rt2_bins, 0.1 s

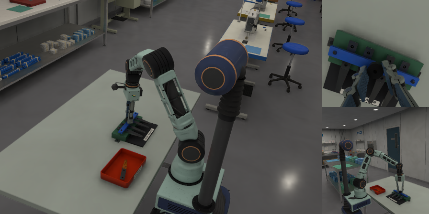R 401 -235 934, 0 0 -100, 61 -80 0, 30. Base. Camera -122 1035 1828, 24 -83 -51, -93 -34 12

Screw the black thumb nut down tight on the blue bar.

0 128 128 128 127 128 82 255 128 128 128
